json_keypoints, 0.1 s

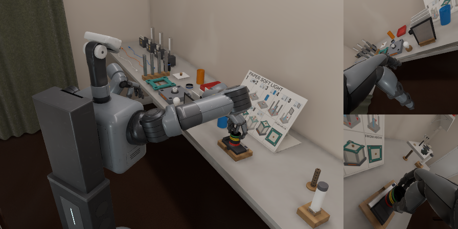R 558 -344 102, 0 0 -100, -21 -98 0, 48, tips 15 14 124, 26 79 125, 6 79 124, -14 43 57. L 458 207 169, 0 0 -100, -100 0 0, 96, tips 17 13 122, 29 -106 123, 6 -107 125, -18 -107 121. Base. Camera -592 -726 902, 72 47 -51, 55 -84 0
{"right": {"points": [558.1, -344.1, 222.4, 564.7, -310.8, 102.3, 550.5, -377.7, 102.5], "thumb": [15.3, 13.9, 123.6], "index": [26.5, 79.0, 125.0], "middle": [5.6, 78.7, 124.5], "ring": [-13.5, 42.7, 56.7]}, "left": {"points": [458.1, 206.9, 289.3, 400.0, 206.8, 169.4, 516.0, 206.8, 169.2], "thumb": [16.9, 12.7, 122.0], "index": [29.1, -106.0, 123.5], "middle": [5.6, -106.9, 124.6], "ring": [-18.0, -107.0, 121.0]}, "base": [0.0, 0.0, 0.000]}

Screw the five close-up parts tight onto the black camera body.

{"right": {"points": [558.2, -345.9, 223.1, 549.5, -308.9, 103.1, 566.0, -383.5, 103.1], "thumb": [15.7, 9.4, 123.6], "index": [26.5, 83.1, 125.0], "middle": [5.6, 82.6, 124.5], "ring": [-13.5, 42.2, 59.7]}, "left": {"points": [457.4, 206.9, 289.7, 399.3, 206.9, 169.7, 515.3, 206.9, 169.7]}, "base": [0.1, 0.0, 0.000]}
